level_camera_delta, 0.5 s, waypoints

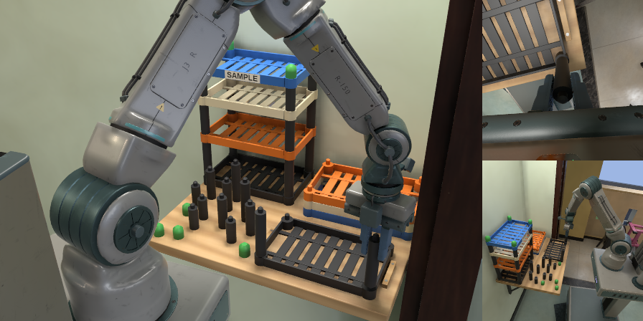R 227 603 762, 0 100 -1, 80 -1 -60, 22. Base. Camera 1473, -1 47 88, 100 3 0

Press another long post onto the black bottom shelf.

R500520500501501501478 B500500500
